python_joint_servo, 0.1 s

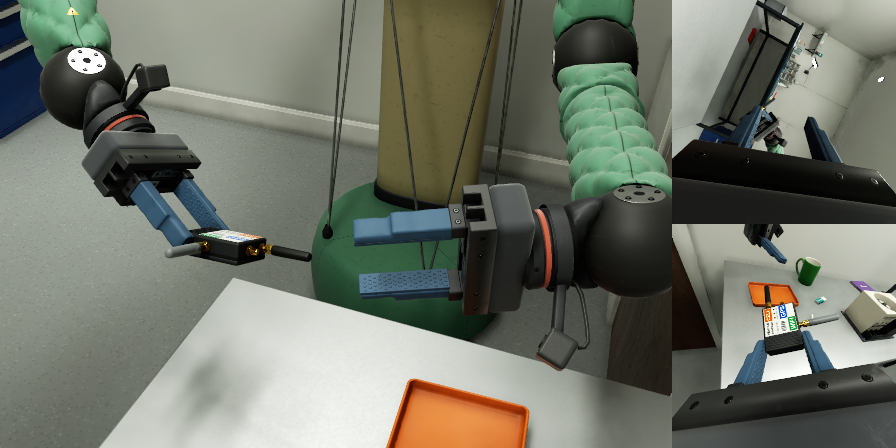R joints 82 26 -109 71 -11 18 -118, 994 25 138, 36 82 -45, 88 -14 45, 49. L joints 44 12 0 57 91 -76 -155, 1042 222 198, 36 -93 -10, 24 -1 97, 60. Torso joints 727. Camera 1455 353 552, -75 -29 -59, -37 93 0
right.servo_j([1.431, 0.455, -1.908, 1.240, -0.190, 0.321, -2.067])
right.gripper.move(0.049)
left.servo_j([0.761, 0.209, -0.006, 0.998, 1.583, -1.335, -2.701])
left.gripper.move(0.060)
torso.move(0.727)

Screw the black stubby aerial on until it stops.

right.servo_j([1.436, 0.431, -1.938, 1.314, -0.123, 0.048, -1.937])
right.gripper.move(0.039)
left.servo_j([0.767, 0.213, 0.004, 1.002, 1.563, -1.287, -2.680])
